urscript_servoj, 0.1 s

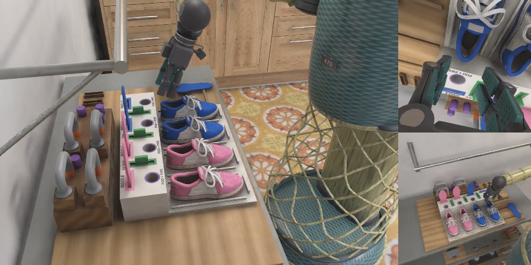R joints 101 60 80 134 -110 -86 -86, 616 -232 148, 39 -11 -92, 32 95 2, 52. Torso joints 577. Base. Camera 971 644 721, -37 -69 -63, -88 47 0
servoj([1.7591, 1.0489, 1.3944, 2.3431, -1.9277, -1.5020, -1.4975])
rq_move(137)
set_torso([0.577])
set_base([0.000, 0.000, 0.0000])

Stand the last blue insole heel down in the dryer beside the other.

servoj([1.7384, 1.1225, 1.4146, 2.3278, -1.7664, -1.4892, -1.5945])
set_torso([0.585])
set_base([0.000, 0.000, -0.0003])
